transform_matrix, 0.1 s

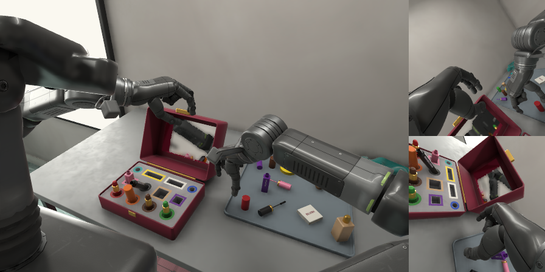R 479 -142 105, 0 0 -100, 70 71 0, 45, tips 15 6 125, 15 88 126, 6 44 74, -10 40 66, -21 39 60. L 480 -26 282, 42 -40 -82, -59 56 -58, 25, tips 15 -27 124, 24 -66 125, 6 -67 125, -10 -40 66, -22 -39 60. Base. Camera -7 -254 559, 80 29 -53, 34 -94 0
right matrix: -0.711 0.703 -0.003 0.479 0.703 0.711 0.001 -0.142 0.002 -0.002 -1.000 0.105; gripper: 0.045; thumb: 0.015 0.006 0.125; index: 0.015 0.088 0.126; middle: 0.006 0.044 0.074; ring: -0.010 0.040 0.066; little: -0.021 0.039 0.060
left matrix: -0.691 -0.591 0.416 0.480 -0.723 0.564 -0.400 -0.026 0.002 -0.577 -0.817 0.282; gripper: 0.025; thumb: 0.015 -0.027 0.124; index: 0.024 -0.066 0.125; middle: 0.006 -0.067 0.125; ring: -0.010 -0.040 0.066; little: -0.022 -0.039 0.060
base: 0.000 0.000 0.000

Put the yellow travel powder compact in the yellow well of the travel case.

right matrix: -0.718 0.696 0.003 0.526 0.696 0.718 0.001 -0.176 -0.002 0.003 -1.000 0.101; thumb: 0.015 0.006 0.124
left matrix: -0.700 -0.566 0.435 0.480 -0.714 0.555 -0.426 -0.046 0.000 -0.609 -0.793 0.285; index: 0.023 -0.066 0.125; ring: -0.010 -0.041 0.066; little: -0.021 -0.039 0.060
